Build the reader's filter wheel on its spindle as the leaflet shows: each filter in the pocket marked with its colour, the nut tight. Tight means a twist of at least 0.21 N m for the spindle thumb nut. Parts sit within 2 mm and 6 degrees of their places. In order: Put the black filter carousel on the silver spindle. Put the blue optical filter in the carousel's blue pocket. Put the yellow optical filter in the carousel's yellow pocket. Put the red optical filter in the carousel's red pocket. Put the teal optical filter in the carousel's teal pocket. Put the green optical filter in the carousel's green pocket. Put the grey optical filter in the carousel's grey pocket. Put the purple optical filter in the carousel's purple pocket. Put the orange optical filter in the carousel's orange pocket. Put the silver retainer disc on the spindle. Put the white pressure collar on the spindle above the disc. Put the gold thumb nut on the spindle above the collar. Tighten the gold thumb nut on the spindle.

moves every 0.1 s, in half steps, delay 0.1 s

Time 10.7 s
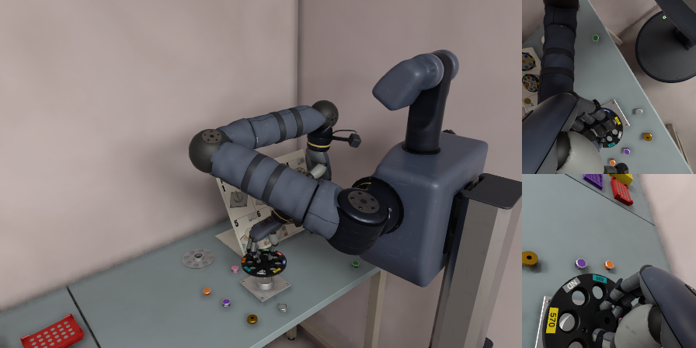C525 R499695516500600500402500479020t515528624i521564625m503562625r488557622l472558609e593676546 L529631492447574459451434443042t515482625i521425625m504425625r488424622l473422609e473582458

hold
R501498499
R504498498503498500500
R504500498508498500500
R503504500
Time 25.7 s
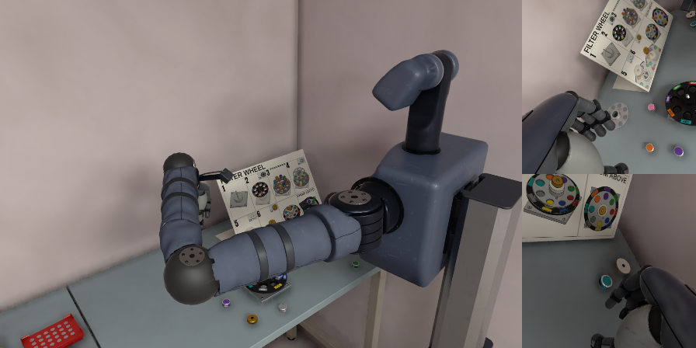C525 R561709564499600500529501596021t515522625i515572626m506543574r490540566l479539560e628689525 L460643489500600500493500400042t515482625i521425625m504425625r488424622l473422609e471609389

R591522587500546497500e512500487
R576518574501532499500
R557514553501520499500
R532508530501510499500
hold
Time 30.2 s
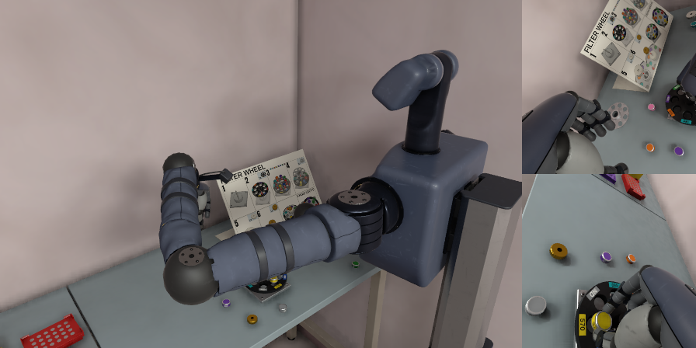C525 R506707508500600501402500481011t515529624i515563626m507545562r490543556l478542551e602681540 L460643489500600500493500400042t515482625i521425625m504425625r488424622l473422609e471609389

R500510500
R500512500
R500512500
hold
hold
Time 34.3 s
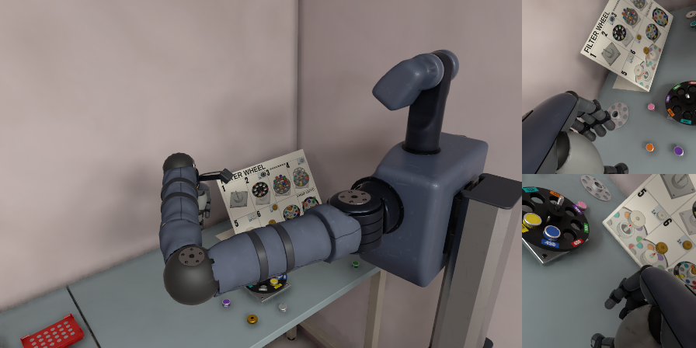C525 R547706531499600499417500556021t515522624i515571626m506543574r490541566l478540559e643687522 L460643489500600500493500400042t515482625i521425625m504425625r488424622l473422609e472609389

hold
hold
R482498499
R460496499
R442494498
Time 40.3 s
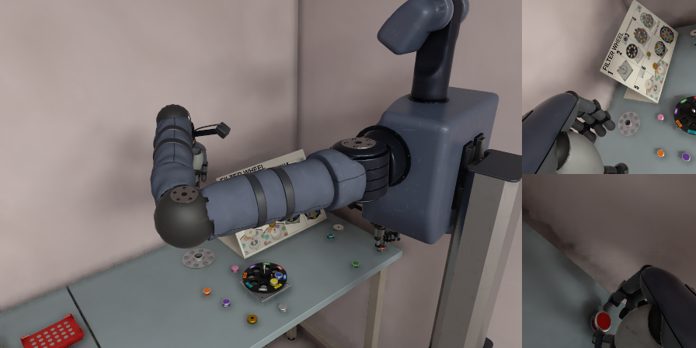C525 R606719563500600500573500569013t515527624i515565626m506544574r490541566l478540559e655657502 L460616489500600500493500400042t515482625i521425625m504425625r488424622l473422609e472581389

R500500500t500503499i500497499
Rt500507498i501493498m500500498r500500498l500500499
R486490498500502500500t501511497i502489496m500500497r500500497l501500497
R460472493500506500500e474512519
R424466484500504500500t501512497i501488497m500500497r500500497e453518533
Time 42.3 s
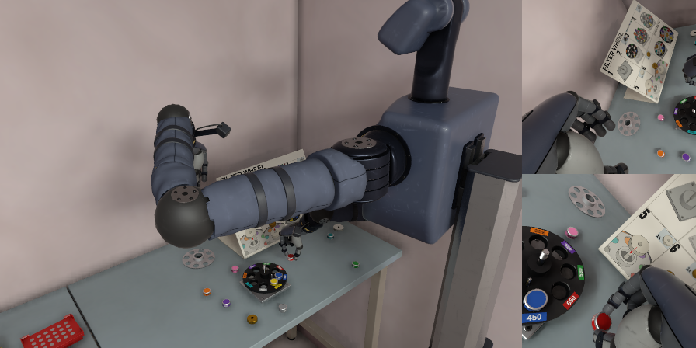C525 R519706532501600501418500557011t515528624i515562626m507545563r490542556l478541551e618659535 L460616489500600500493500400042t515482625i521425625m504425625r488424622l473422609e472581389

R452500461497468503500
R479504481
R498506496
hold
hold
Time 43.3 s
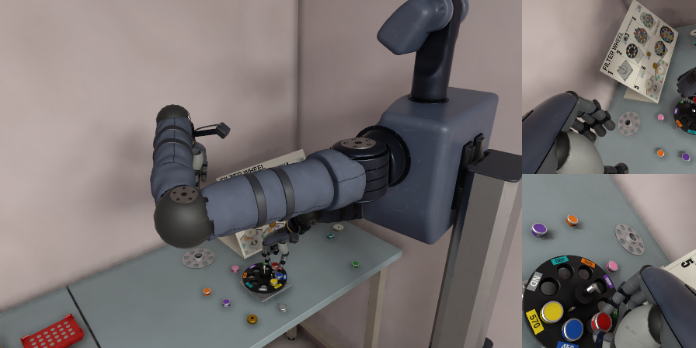C525 R508707524500600500406500534011t515528624i515562626m507545563r490542556l478541551e609657537 L460616489500600500493500400042t515482625i521425625m504425625r488424622l473422609e472581389

R501512501
R500512500
R499510499
R500506500
hold
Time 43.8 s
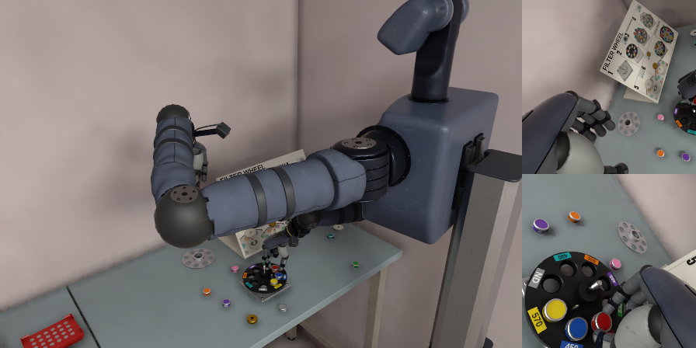C525 R508710524500600500406500534011t515528624i515562626m507545563r490542556l478541551e609657536 L460616489500600500493500400042t515482625i521425625m504425625r488424622l473422609e472581389

hold
R501500501500502500500t501506499i501494499
R501500501500504500500t500499500i500499500
R500498500500506500500t500498500i500501500
R500498500500506500500t500497500i500503500
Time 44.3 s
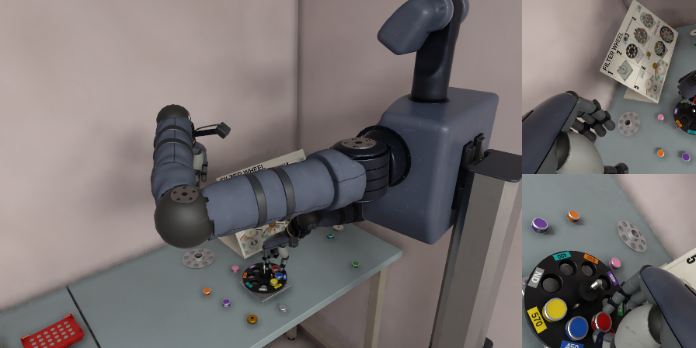C525 R508710524499600500406499535012t515527624i515563626m507545563r490542556l478541551e609657536 L460616489500600500493500400042t515482625i521425625m504425625r488424622l473422609e472581389

R500498500500506500500t500497500i500504500
R500496500500506500500t500496500i500507500m500500502r500499502l500499501
R500484500t500498500m500501504r500499506l500499504
R504474504501502499500m500498508r500500505l500499503
R518478519500512500500m500498508r500499503l501499506
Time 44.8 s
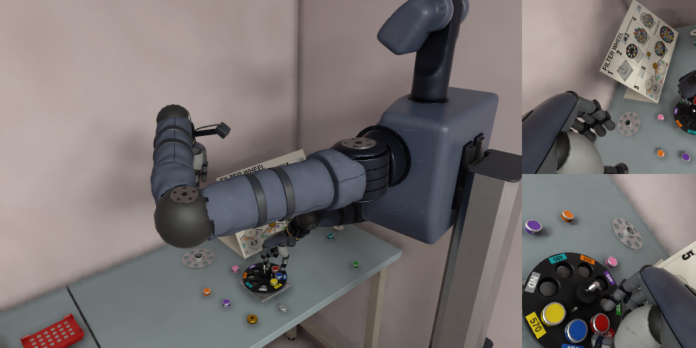C525 R508708524499600500408499540020t515522624i515570626m507545565r490541558l478541553e609658534 L460616489500600500493500400042t515482625i521425625m504425625r488424622l473422609e472581389

R536488541500526500500i500501500m499499506r500500502e530502506
R555496562500546500500e542506498
R568500577500562500500m500500502r500500502l500500502
R571506579499570499500r500500502
R567506575500574500500t500499500m500500501
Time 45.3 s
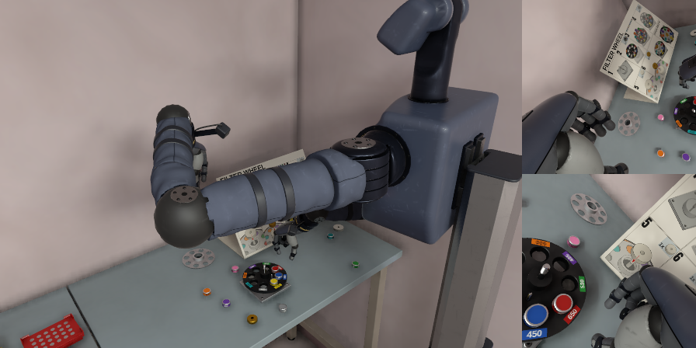C525 R519705536499600500426500567021t515522624i515572626m506543573r491541563l479539559e618659534 L460616489500600500493500400042t515482625i521425625m504425625r488424622l473422609e472581389

R563508570501572499500r499500502
R562510566501568499500e508504483
R562512566501566499500e505498510
R565514568501566499500e503498511
R566514573500566500500
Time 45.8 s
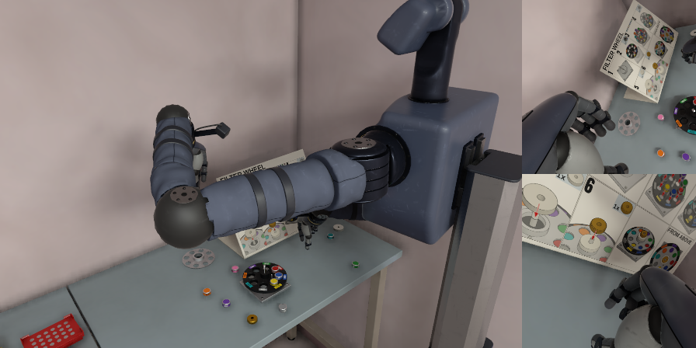C525 R537707555499600500482500598021t514522624i515572626m506543574r490541565l478540559e623661529 L460616489500600500493500400042t515482625i521425625m504425625r488424622l473422609e472581389

R569516575499566499500
R572520578500566497500
R572520578501560499500e497498509
R562518568501546499500
R547514555500530500500
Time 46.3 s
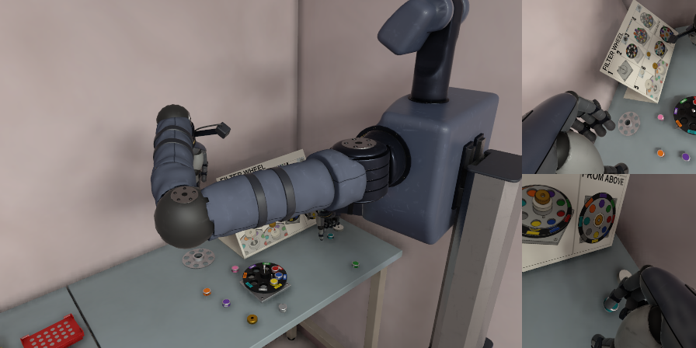C525 R556712576500600500542500591021t514522624i515572626m506543574r490541565l478540559e623661529 L460616489500600500493500400042t515482625i521425625m504425625r488424622l473422609e472581389

R526508527500514500500
R509502508
hold
R499500499
hold
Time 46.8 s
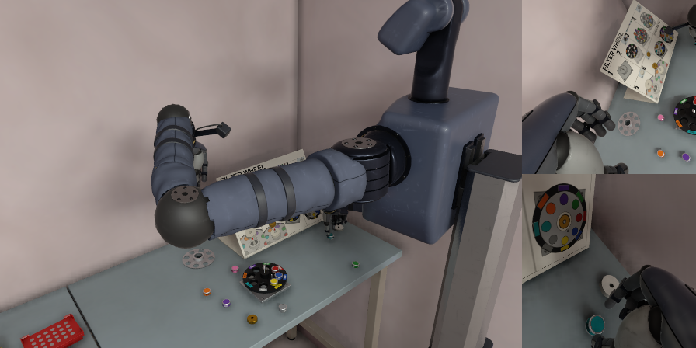C525 R563714583500600500554500584021t514522624i515572626m506543574r490541565l478540559e624660530 L460616489500600500493500400042t515482625i521425625m504425625r488424622l473422609e472581389

hold
R501512499
R501524499t501504500i500494499
R501522499t501505500
R500514500i499494500
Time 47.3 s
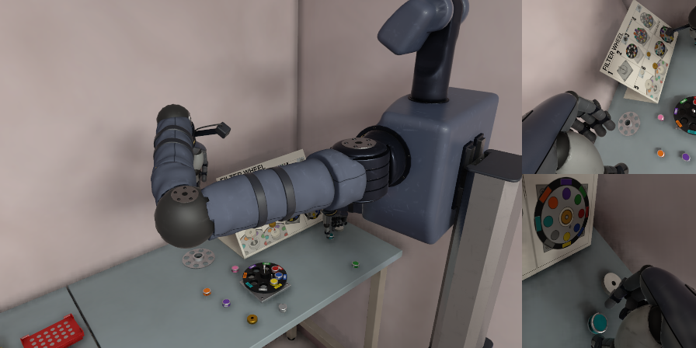C525 R563716583500600500554500584021t514522624i515572626m506543574r490541565l478540559e623661530 L460616489500600500493500400042t515482625i521425625m504425625r488424622l473422609e471581389

Rt500504500i500496500
R500502500t500504500i500496500
Rt500504500i501494500
Rt500501500i500498500
Rt500505498i500494498m500500499l500500499
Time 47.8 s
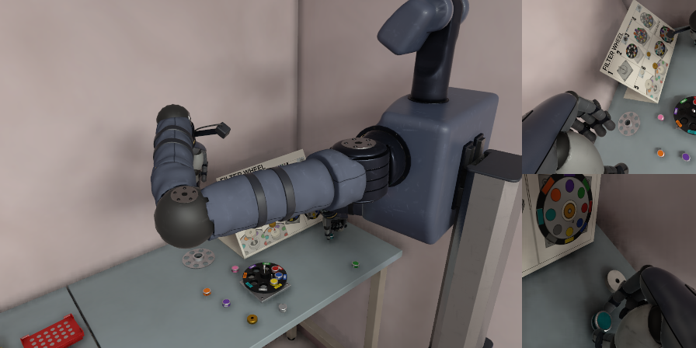C525 R563719583500600500554500584011t515528625i515565626m506543574r490541565l478540559e623661530 L460616489500600500493500400042t515482625i521425625m504425625r488424622l473422609e471581389

Rt501509497i501490496m500500497r500500497l500500497
R497498497t501511497i502489497l501500497
R485480484500498500500t501512497m500500497
R468464467500494500500m500500497r500500497l501501498
R445462441500478500500i501490497m500500497l501501498e484502491
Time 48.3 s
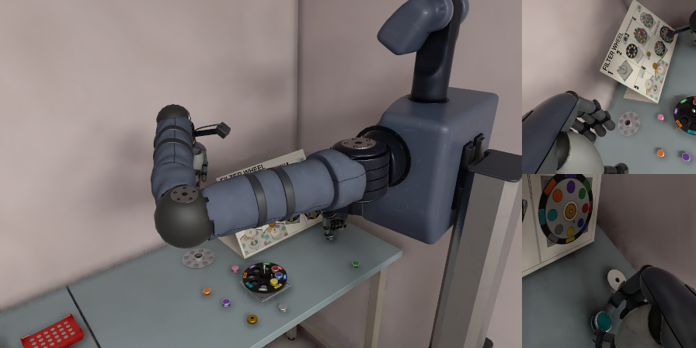C525 R561717581500600500553500585010t515528624i516563625m506544571r490540563l479540557e623661529 L460616489500600500493500400042t515482625i521425625m504425625r488424622l473422609e471582389

R425468419500462500500m500500497r500500497l500500498e481502488
R417472410500448500500m500500497r500501497l500500498e484502488
R419474411500438500500e488500495
R426476418500432500500m500500497r500501497l500501498e496498504
R432478423500428500500e499498513
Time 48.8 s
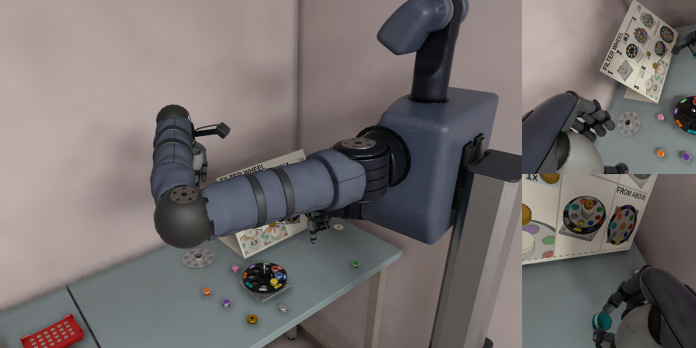C525 R544709563500600500524500597010t515528624i516563625m506544567r490541559l478540554e618661526 L460616489500600500493500400042t515482625i521425625m504425625r488424622l473422609e471581389

R436478427499424501500m500500497r500501498l500501498e501496520
R438480429497420500500e501492528
R439478430499418501500e496488537
R439480433499416501500m500501499r500501499e487486543
R437478436499414501500e478482548
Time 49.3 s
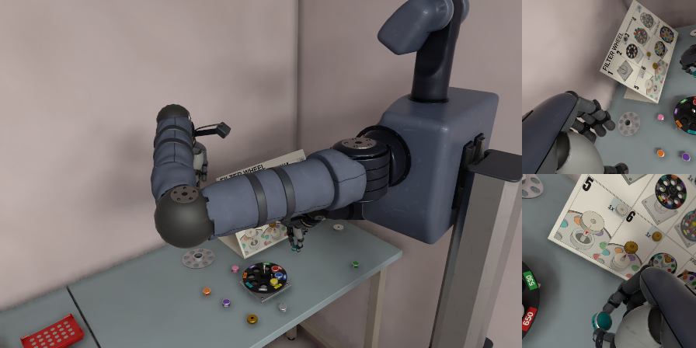C525 R524703541500600500448500585010t515528624i516563625m506544563r490542556l478542551e617659532 L460616489500600500493500400042t515482625i521425625m504425625r488424622l473422609e471581389

R434476433499414501500e464476548
R428476431497414500500
R422478428497416500500
R418494427499426501500
R420514431499440501500
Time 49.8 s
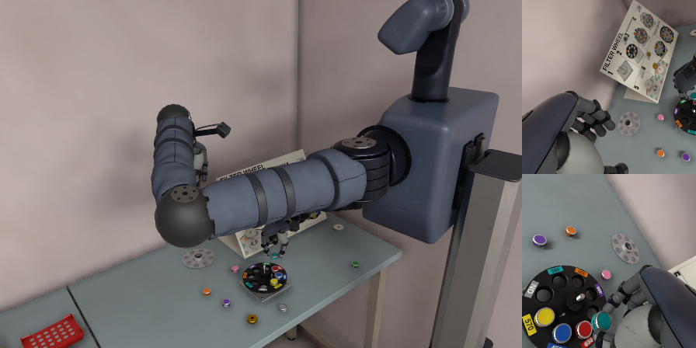C525 R507697524501600501404501530011t515528624i516563625m506545563r490543556l478542551e605653544 L460616489500600500493500400042t515482625i521425625m504425625r488424622l473422609e472581389

R439538449497460500500
R461552469497478500500
R483542487497490503500
R494520497
hold
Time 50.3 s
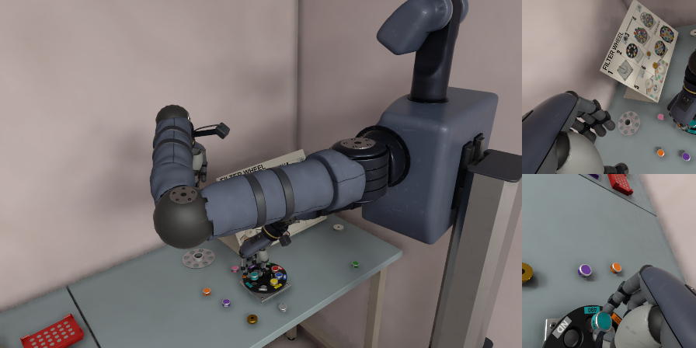C525 R491706510501600500401501488011t515528624i516563625m506545563r490543556l478542551e590649541 L460616489500600500493500400042t515482625i521425625m504425625r488424622l473422609e472581389

R501502501
hold
hold
R497502500
R497508500
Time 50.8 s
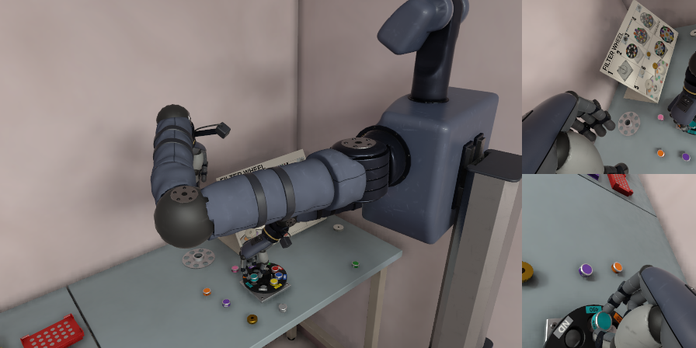C525 R491707510500600500401500488011t515528624i516563625m506545563r490543556l478542551e590649540 L460616489500600500493500400042t515482625i521425625m504425625r488424622l473422609e472581389

R500510500
R500510500
R500510500
R500510500
R501508501
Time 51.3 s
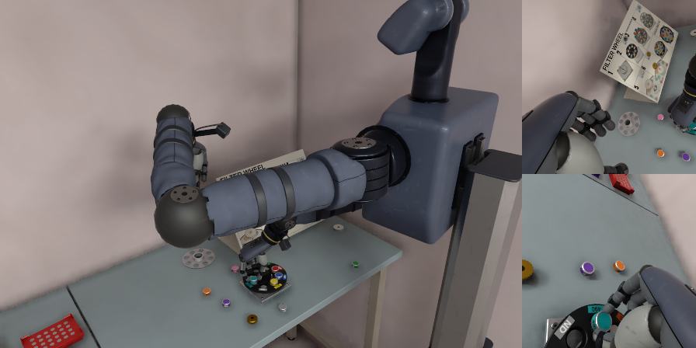C525 R491709510500600500401500488011t515528624i516563625m506545563r490543556l478542551e590650539 L460616489500600500493500400042t515482625i521425625m504425625r488424622l473422609e472581389

hold
Rt502511498
hold
R500500500
Lt500503500i499496501m500504499r500501500
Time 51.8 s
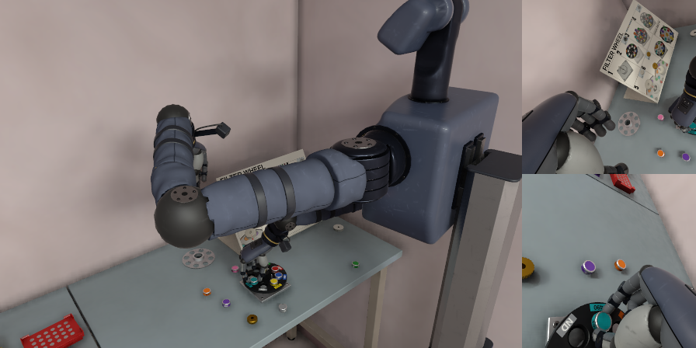C525 R491710510500600500401500488011t516528624i516563625m506545563r490543556l478542551e590650539 L460616489500600500493500400042t515482625i521425625m504425625r488424622l473422609e472581389

Lt500512501i498486502m500519488r500514494l501507500
Lt500523500i496476500m501527471r501530477l504526491
Lt500525499i495476498m502526456r502532458l506536473
Lt500519498i496484497m502514467r503519455l505530456
Lr502507471l504513464
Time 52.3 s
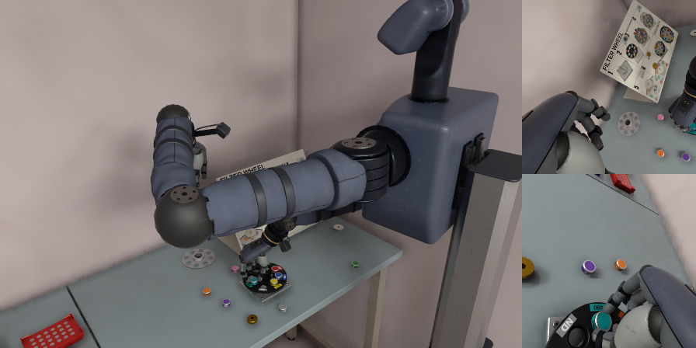C525 R491710510500600500401500488011t516528624i515563625m506545563r490543556l478542551e590650539 L460616489500600500493500400060t515503625i517402626m505453596r488454599l475448599e472581389

Lm500501494l500502478
Lm500500495r500500498l500499493
Lt500501500m500499496r500500496l500499496
hold
Lr500500498
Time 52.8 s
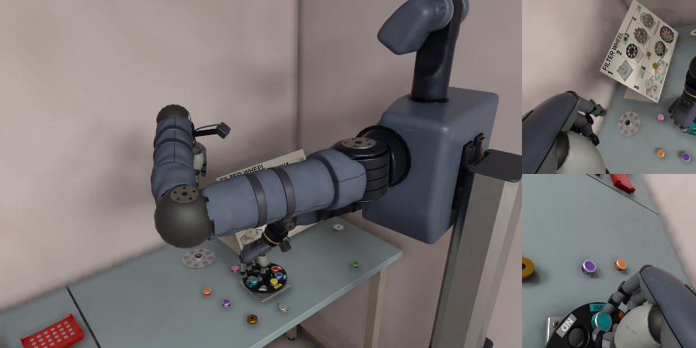C525 R491710510500600500401500488011t516528624i515563625m506545563r490543556l478542551e590650539 L460616489500600500493500400071t515512623i515395624m506457575r490460569l478461561e472581389

Rt501508498i501492498 Lt500496501i500504501r500500499
R500500500500502500500t500503499i500497499 Lt500488501i500512501
R500500500500506500500t500499500i500501500 Lt500489501i500512501
R500498500500506500500t500498500i500502500 Lt500487500i500509499
R500496500500506500500t500497500i500503500 Lt500488500i500509499
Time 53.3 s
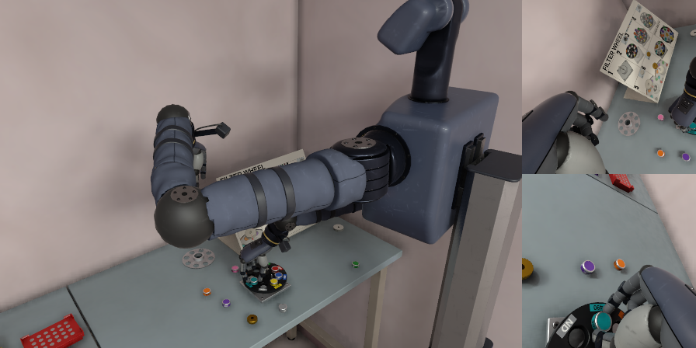C525 R491710510500600500401500489012t516527624i515563625m506545563r490543556l478542551e590650539 L460616489500600500493500400059t515505624i515405626m506456575r490460566l479461559e472581389

R500496500500506500500t500496500i500504500 Lt500487500i500512500
R500496500501506499500i500505500m500499505r500498504l501498502 Lt500487500i500513500
R501486499i500504500m500499506r500499504l501498505 Lt500488500i500513500
R504472501500504500500m500500506r500498507l500499504 Lt500490500i500505500
R519454509500514500500m500500506l500499503e519502515 Lt500498500i500505500
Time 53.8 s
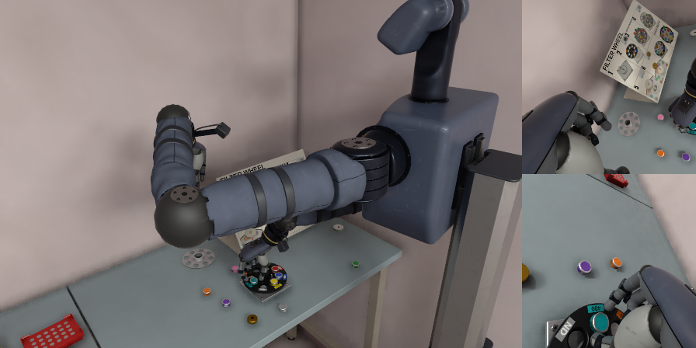C525 R491708510500600500400500495019t516523624i515570625m506544566r490541559l479540553e590651538 L460616489500600500493500400029t515484624i515424625m506456575r490460566l479461559e472581389

R540444521500530500500t500497500i500504500m500500506r500500504l500500502e539510514 Lt500499500
R568448547500554500500t500492500i500509500m500499504r500500502e567524505 Lt500499500i500503500
R592462572500574500500m500500502r500500502l500500502e583530493 L507500501t501488498i501512498m500500497r500499498l500500498
R599474584501586499500r500500502e581530480 L530514512500502500500t500497500i500503500m500500499r500500499l500501500
R594480590501592499500r500500502l500500502e567524472 L556530525500506500500t500501500i500498500
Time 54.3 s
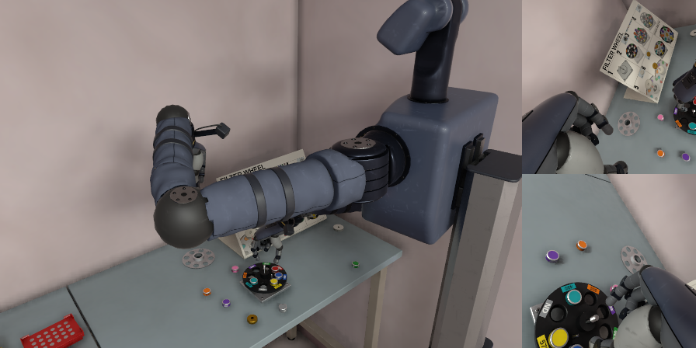C525 R502697517500600500403500525027t515518625i515576625m506543574r490541564l478540557e604655539 L460616489500600500493500400022t515480624i515428625m506456575r490460566l479461559e472581389

R587486597501594499500e547518470 L582548535500510500500m500500502r500500501
R580488602501594499500l501500501e530512473 L599558543500514500500m500500501
R573488606501590499500e515508481 L606564547500518500500
R568486606500582497500e507504490 L606566547500520500500
R566486608500574497500e503500500 L605568546500520500500
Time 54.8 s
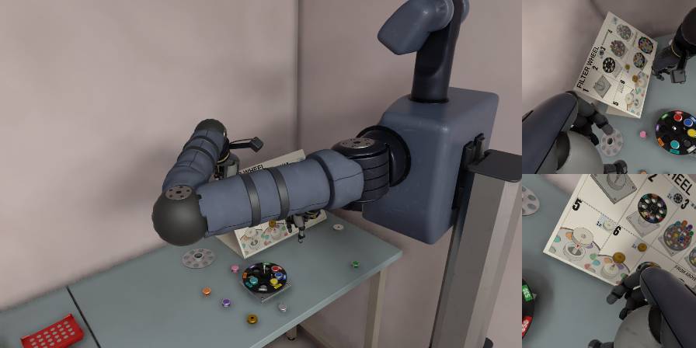C525 R528691545499600500463500593032t515515624i515579625m506543574r490540566l479539559e616659533 L483629499500600500482500402021t515479624i516428625m506456574r490460566l478461559e468585397

R566488608501566499500e505498510 L604570544501520499500
R572488608501556499500e511496518 L604572544501520499500
R576486606501550499500e518492525 L602572543500518500500
R582486600501540499500 L601574544500516500500
R583488596501530499500 L598572542501514499500
